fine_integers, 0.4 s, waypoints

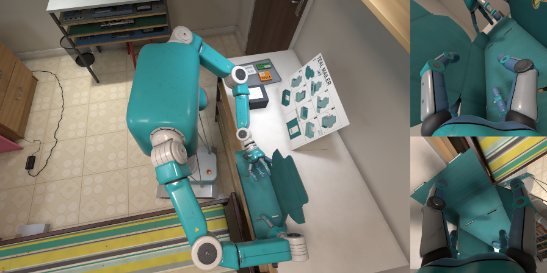R 426 -503 47, -10 23 -97, -40 88 25, 126, tips 0 -73 123, 73 0 123, 0 73 123, -75 0 122. L 436 -253 62, 42 -89 -18, -91 -41 -6, 85, tips 0 50 123, 51 0 123, 0 -48 123, -48 0 124. Base. Camera 165 -542 1014, -1 46 -89, 100 0 -1
42613,-50263,4710,6432,-29961,-3775,12610,0,-7258,12317,7313,0,12288,0,7315,12310,-7460,0,12231,43605,-25289,6176,16666,-11322,14395,8511,0,5048,12302,5087,0,12313,0,-4803,12280,-4764,0,12362,0,0,0

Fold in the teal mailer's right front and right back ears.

41693,-48871,4666,3965,-30533,-3883,12610,0,-7297,12269,7319,0,12277,0,7306,12316,-7173,0,12327,43225,-25202,4894,16654,-11228,14292,8404,0,5031,12304,5101,0,12314,0,-4661,12283,-8624,0,11067,0,-3,0
